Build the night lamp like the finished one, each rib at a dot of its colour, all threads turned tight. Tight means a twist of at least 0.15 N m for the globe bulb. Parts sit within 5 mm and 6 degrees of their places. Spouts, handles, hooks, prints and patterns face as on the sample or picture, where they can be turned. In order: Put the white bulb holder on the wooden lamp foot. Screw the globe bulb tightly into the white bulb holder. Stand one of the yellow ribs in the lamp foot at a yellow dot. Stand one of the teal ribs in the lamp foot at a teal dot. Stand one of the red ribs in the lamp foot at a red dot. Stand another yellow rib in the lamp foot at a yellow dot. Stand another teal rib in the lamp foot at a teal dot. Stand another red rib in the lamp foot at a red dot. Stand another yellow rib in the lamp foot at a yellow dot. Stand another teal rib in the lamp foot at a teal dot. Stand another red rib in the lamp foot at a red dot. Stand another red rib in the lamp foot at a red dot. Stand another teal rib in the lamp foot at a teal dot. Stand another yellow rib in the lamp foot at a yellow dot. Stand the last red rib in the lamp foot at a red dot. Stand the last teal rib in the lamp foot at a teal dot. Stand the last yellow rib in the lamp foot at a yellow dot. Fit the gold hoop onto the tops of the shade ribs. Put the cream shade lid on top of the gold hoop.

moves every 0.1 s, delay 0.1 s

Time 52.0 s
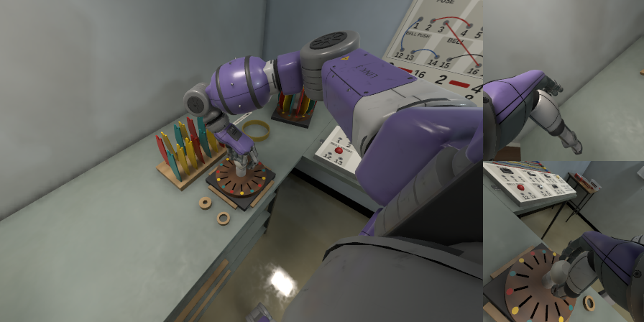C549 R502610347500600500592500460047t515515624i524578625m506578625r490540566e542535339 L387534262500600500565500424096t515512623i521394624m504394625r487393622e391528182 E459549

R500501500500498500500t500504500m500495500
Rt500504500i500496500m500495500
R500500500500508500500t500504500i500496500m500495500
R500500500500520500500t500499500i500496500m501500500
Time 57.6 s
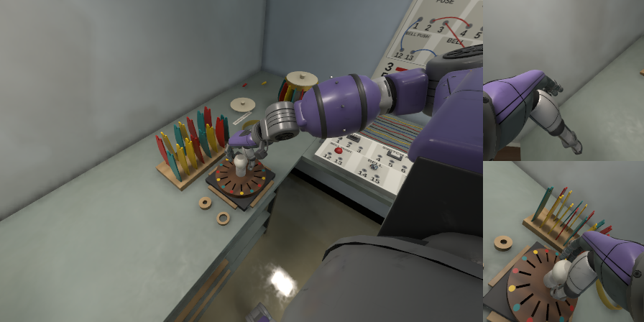C549 R502611347501600500416501554055t515511625i524582626m506582625r490540566e590534322 L387534262500600500565500424096t515512623i521394624m504394625r487393622e391528182 E459549

R500499502500469500500
R500499501501470500500
R500500500500469500500
R500500500500466500500e487500510
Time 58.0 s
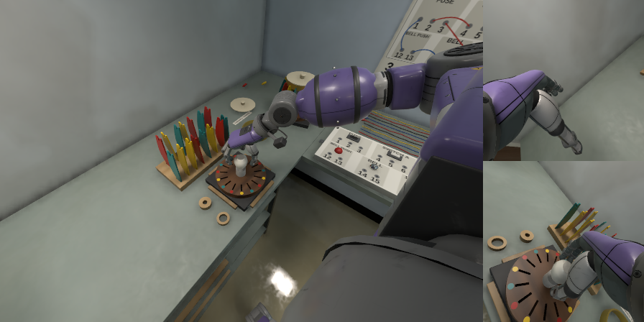C549 R502611348501600501401501510055t515511625i524582626m506582625r490540566e589533322 L387534262500600500565500424096t515512623i521394624m504394625r487393622e391528182 E459549

R499500500500463500500
R499499500500460500500
R499500499499453500500
R500500499499448500500e461505520
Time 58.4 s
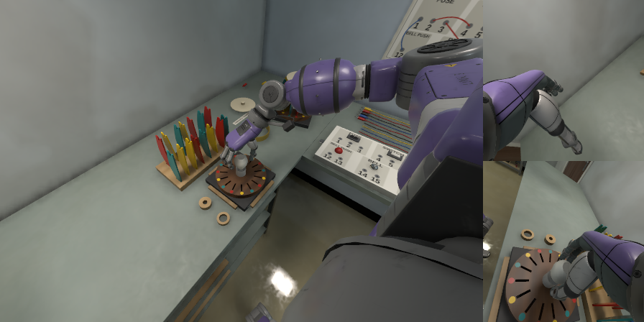C549 R502611348501600501411501454055t515511625i524582626m506582625r490540566e582534327 L387534262500600500565500424096t515512623i521394624m504394625r487393622e391528182 E459549

R499500500500446500500
R499500500500449500500t500504500i500495500m500496500
R500501500500459499500t500505500m500495500
R501500500500473499500i500495500m500495500
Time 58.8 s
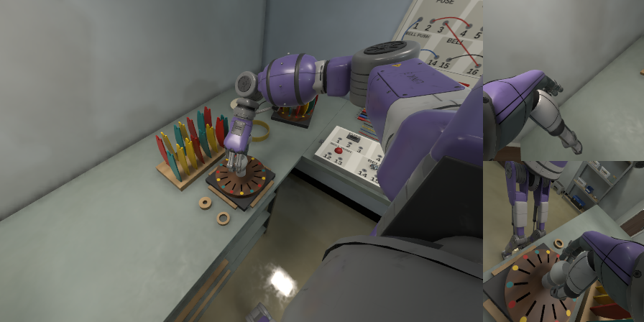C549 R502611347499600500467499406051t515513625i524580626m506580625r490540566e565537335 L387535262500600500565500424096t515512623i521394624m504394625r487393622e391528182 E459549

R501500500501487499500t500504500i500494500m500495500
Rt500504500i500494500m500495500e496496502
Rt500504500i500494500m500495500
Rt500504500i500494500m500495500
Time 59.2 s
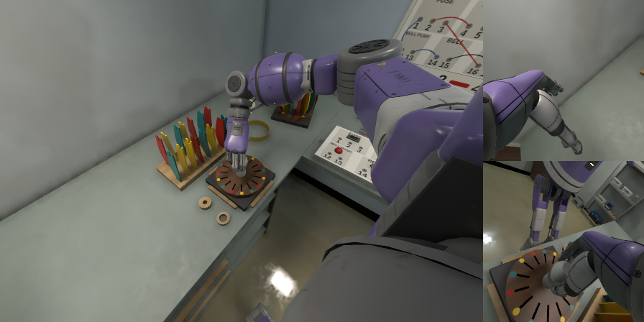C549 R502611347500600500484500401040t515518625i524573626m506573625r490540566e559537337 L387534262500600500565500424096t515512623i521394624m504394625r487393622e391528182 E459549

Rt500500499i499499500m500495500
R500500501500503500500t500504499i499497499m500499499
R500500501500509500500t501515497i499492498m500495498r500500498
R500500501500517500500t502524495i499487497m500490497r500500497
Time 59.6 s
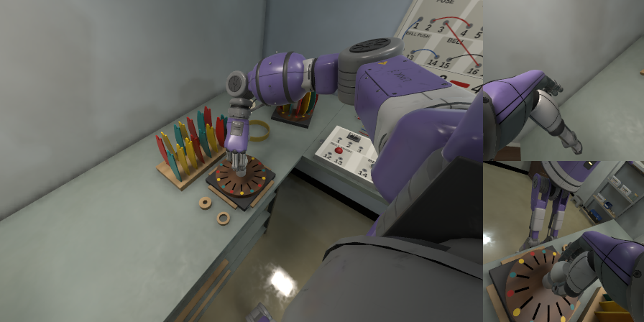C549 R502611347500600500481500402037t515519624i524571626m506572625r490540566e559537337 L387534262500600500565500424096t515512623i521394624m504394625r487393622e391528182 E459549

R500500500500525500500t502526493i498485496m500488496
R500500500500529500500t502526493i498484496m500487496r500500497
R500500500500531501500r500500497
R500500500500531501500t503525493
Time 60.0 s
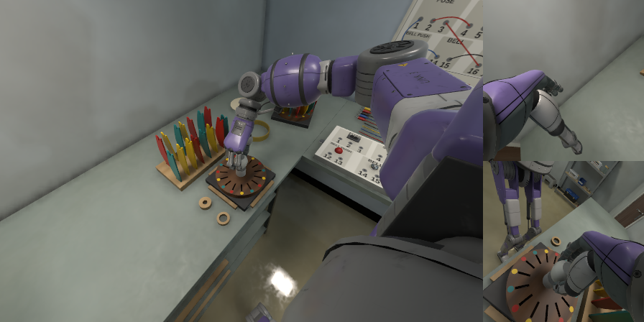C549 R502611347501600500446501416034t514521624i525570626m507571625r490540562e567537334 L387534262500600500565500424096t515512623i521394624m504394625r487393622e391528182 E459549

R500500500500530500500r500500497
R500500500500530500500e523493489
R500500500500532501500t504526493i497485496r500501497
R501500500500531501500
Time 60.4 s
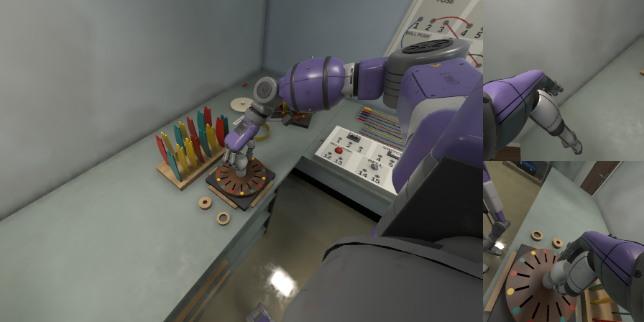C549 R502611347501600500414501450034t514521624i525570626m507571625r490540559e578535330 L387534262500600500565500424096t515512623i521394624m504394625r487393622e391528182 E459549

R501500500500530500500
R501500500500531500500r500501499
R501500500500531500500
R501500500500531500500
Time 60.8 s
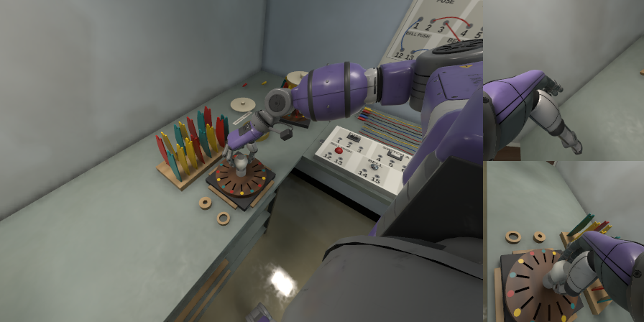C549 R502611347500600500400500494034t515521624i525570626m507571625r490542557e586533325 L387534262500600500565500424096t515512623i521394624m504394625r487393622e391528182 E459549

R501500500500530500500t504526493r499501499
R501500500500529500500
R501500499500530499500
R501500499500531499500
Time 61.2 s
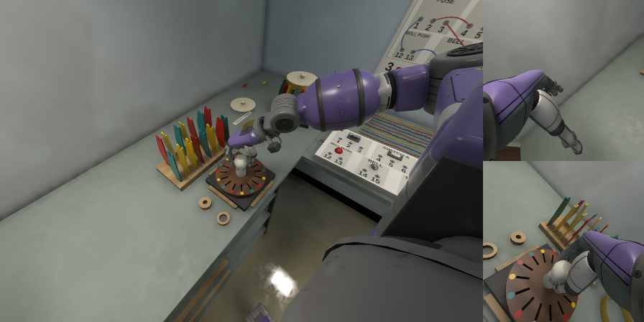C549 R502611347500600500408500538034t515521624i525571626m507571625r489543556e590533321 L387534262500600500565500424096t515512623i521394624m504394625r487393622e391528182 E459549

R501500500500531500500
R500500500501531500500
R500500500501532500500e487503510
R500500500500532500500
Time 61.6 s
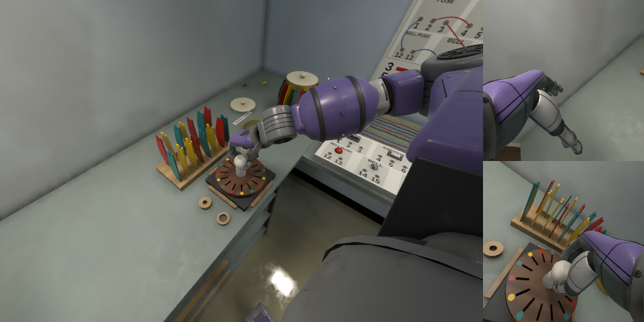C549 R502611347500600500434500575034t515521624i525570626m507571625r489543556e589534323 L387534262500600500565500424096t515512623i521394624m504394625r487393622e391528182 E459549

R500500500500531499500
R500500500501531499500
R500500500501531499500t505525493m499487495
R500500500500531499500
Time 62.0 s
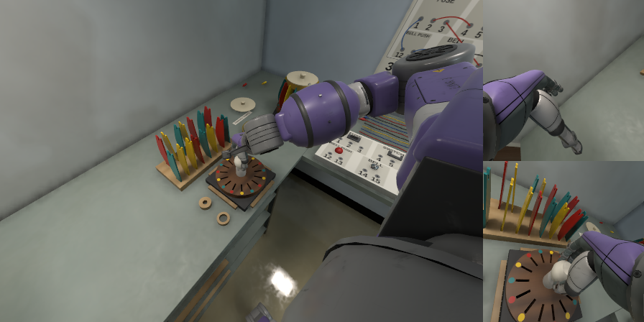C549 R502611347499600500475500597034t515521624i525570626m507571625r489543556e581536328 L387534262500600500565500424096t515512623i521394624m504394625r487393622e391528182 E459549

R500500499500526499500
R500500499500522499500e478503509
R500500500500519499500
R500500500500519499500
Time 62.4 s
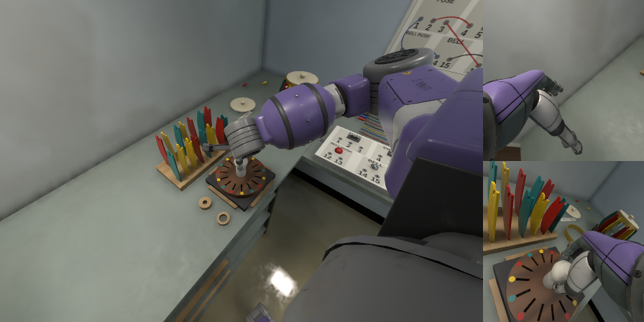C549 R502612347499600500512500599034t515521624i524570626m506571625r489543556e571539332 L387534262500600500565500424096t515512623i521394624m504394625r487393622e391528182 E459549

R500500499500520499500
R500500499500519499500
R501500499500513499500t508525493
R501500499500509499500
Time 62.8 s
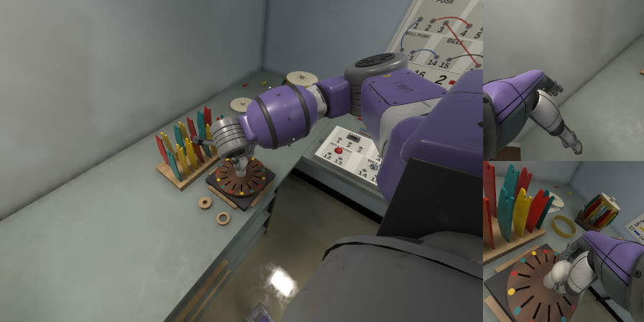C549 R501612348499600500537500593034t512522624i525570626m506571625r489543556e564542334 L387535262500600500565500424096t515512623i521394624m504394625r487393622e391528182 E459549

R501500499500507499500
R500500499500507499500
R500500499500507499500
R501499499500507499500
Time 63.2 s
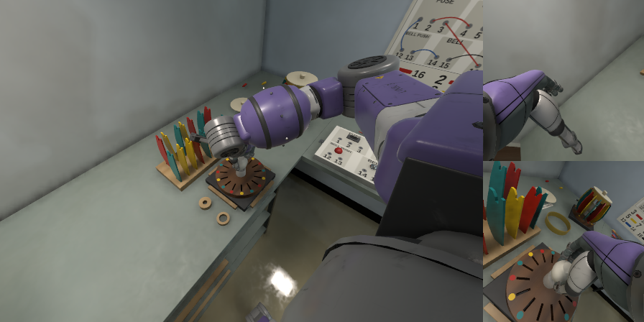C549 R502612348500600501546500589034t513522624i525570626m506571625r489543556e561543335 L387535262500600500565500424096t515512623i521394624m504394625r487393622e391528182 E459549

R501500499500507499500t510525493i497484496m499486495
R500500500500507499500
R500500500500499500500
hold
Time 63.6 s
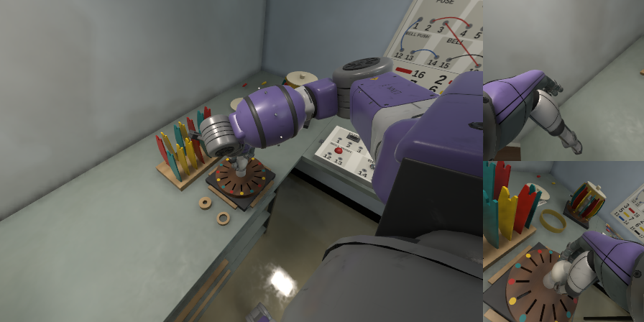C549 R502612348500600501553499585034t512522624i525570626m506571625r489543556e559544335 L387535262500600500565500424096t515512623i521394624m504394625r487393622e391528182 E459549

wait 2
Rt511526493
Rt509521495i497487496m500489496
Rt504508499i499495499m500496499
R500499499t500499500i500501500m500501500
Rt500499500i500501500
Rt500498500i500501500m500501500
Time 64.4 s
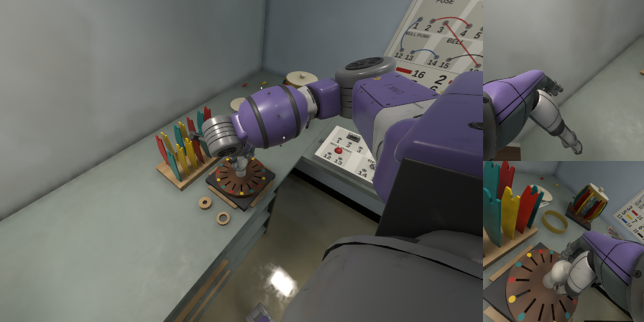C549 R502612347500600501550500587037t513520624i525572626m506573625r489543556e560543335 L387535262500600500565500424096t515512623i521394624m504394625r487393622e391528182 E459549

R500500500t500498500i500502500m500502500
Rt501495500i500505500m500505500r500500501
Rt501491500i499511500m500510500r500499505
Rt502492500
Rt501495500r501499505
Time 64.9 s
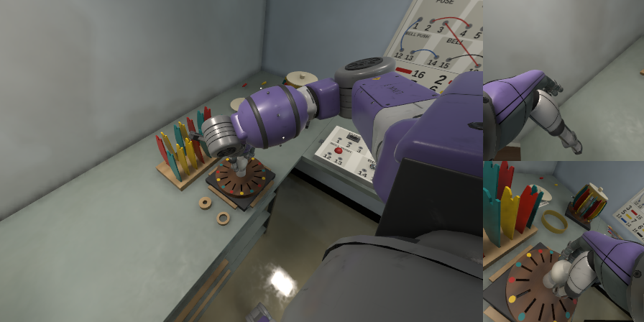C549 R502612347500600501551500586048t514515624i525578626m506578626r489542557e560543335 L387535262500600500565500424096t515512623i521394624m504394625r487393622e391528182 E459549

Ri499501499r501499505
Rr501499505
hold
hold
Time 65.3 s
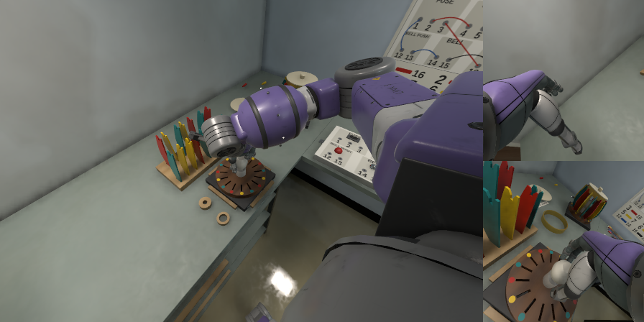C549 R502612347500600501551500586058t514510624i524583625m506584625r490541564e560543335 L387535262500600500565500424096t515512623i521394624m504394625r487393622e391528182 E459549

R500499500
hold
R500498500
R500491500
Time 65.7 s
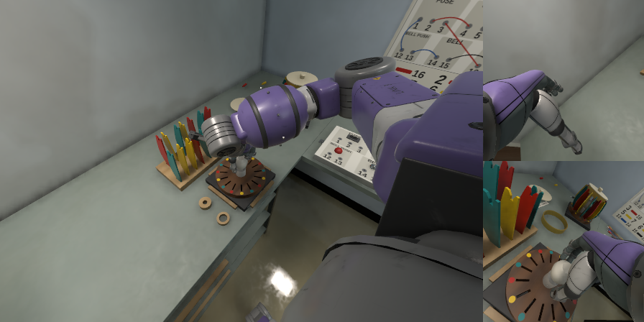C549 R502611347500600501551500586058t514510624i523583625m506584625r490541566e560543335 L387535262500600500565500424096t515512623i521394624m504394625r487393622e391528182 E459549

R500483500
R500479500
R500479500
R500487500
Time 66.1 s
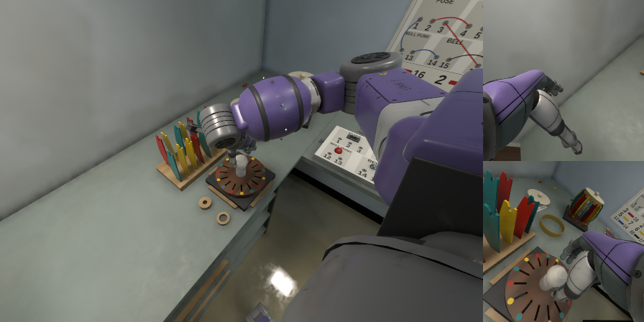C549 R502604347500600501551499586058t514510624i523583625m506584625r490541566e561541335 L387535262500600500565500424096t515512623i521394624m504394625r487393622e391528182 E459549

hold
hold
R500500500
Rt500499500i499503501m500496499
Rt500492501i497510501m499479490
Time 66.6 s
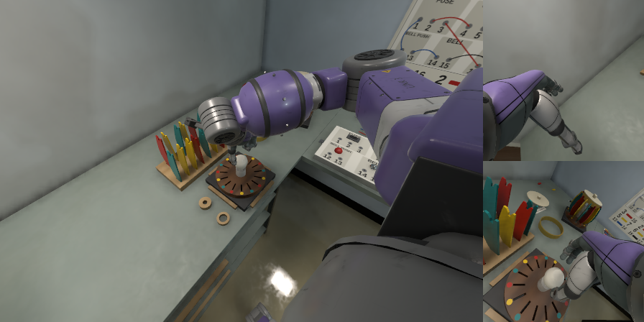C549 R502602347500600501551500586058t514510624i523583625m506584625r490541566e562540336 L387535262500600500565500424096t515512623i521394624m504394625r487393622e391528182 E459549

Rt500484500i494517500m499465471
Rt501481499i494518498m500467456
Rt501486498i495512498m501482465
Rm501495479
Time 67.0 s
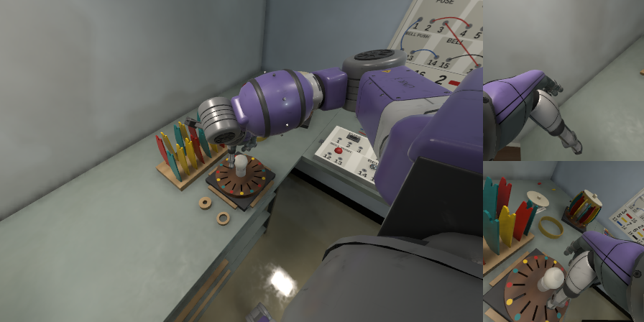C549 R502602347500600501551500586067t515492624i517603625m505546588r490541566e562540336 L387535262500600500565500424096t515512623i521394624m504394625r487393622e391528182 E459549

Rm501499491
hold
Rt500502501i500498501
R499495501t500507501i500493501
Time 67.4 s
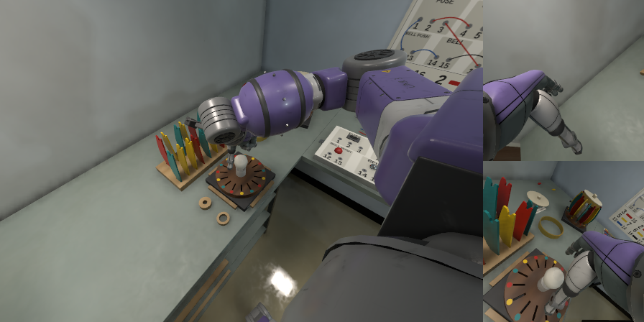C549 R502602347500600501551500586070t515488623i516604624m506543574r490541566e562540336 L387535262500600500565500424096t515512623i521394624m504394625r487393622e391528182 E459549

R498489502500501500500t500512501i500488501
R493479507501502500500t500514501i500487500
R487469514502503499500i500489500e486485505
R478463523502505498500i500489500e474474508
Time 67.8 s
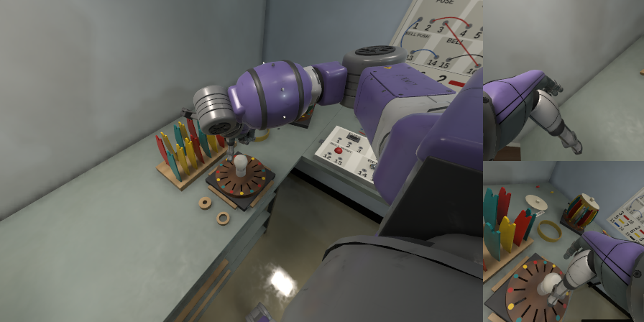C549 R499595350500600502552499585049t515502627i516590626m506543574r490541566e561539336 L387534262500600500565500424096t515512623i521394624m504394625r487393622e391528182 E459549

R471463531503507498500t499503498i499488500e464465508
R467473535503508498500t499507499i499489500e457465506
R465483537504509498500t500510500i500488500e452469502
R467498536504508497500t500511500i500487500e451482498
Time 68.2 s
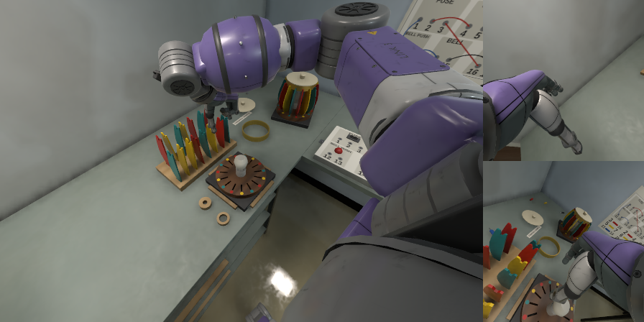C549 R487582363504600505561494579036t515509624i515576626m506543574r490541566e546525339 L387534262500600500565500424096t515512623i521394624m504394625r487393622e391528182 E459549

R469509533504507498500t500511500i500487500e453497496
R476522525503506498500t500510500i500494500
R484527517502504499500t500510500i500494500
R491522510502502500500t500511500
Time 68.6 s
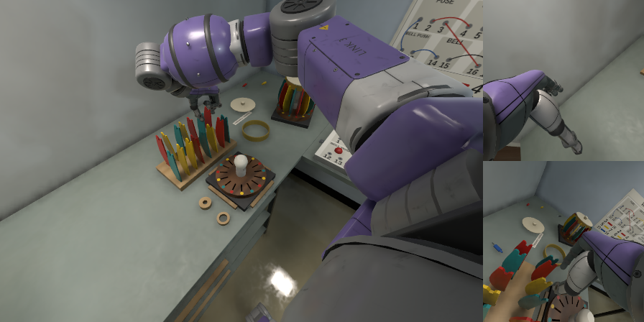C549 R475587376508599509569488571016t515521625i515563626m506543574r490541566e526523338 L387535262500600500565500424096t515512623i521394624m504394625r487393622e391528182 E459549

R497515503i500498500
R500507500t500506499i501492498m500500499
Rt500501500i500499500m500501500
Rt500501500i500499500
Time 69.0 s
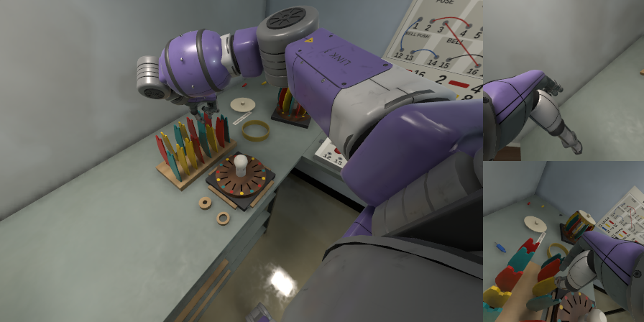C549 R474592378508599510570487570004t515531624i516557625m506543574r490541566e522527337 L387534262500600500565500424096t515512623i521394624m504394625r487393622e391528182 E459549

R500501500t501510497i501493497m500500499r500500499
Rt500503500i500502500m500500501r500500501
hold
R500502500m500500501
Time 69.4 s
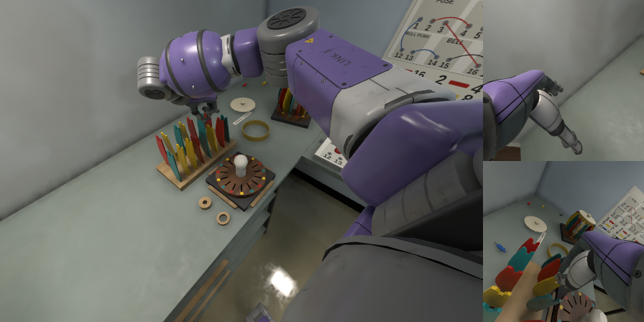C549 R474592378508599510570487570000t515536623i516556624m506544574r490541566e522527337 L387534262500600500565500424096t515512623i521394624m504394625r487393622e391528182 E459549

R499506500499501499500
R498511500499502499500
R499514501
R500515501t500505500i500495500
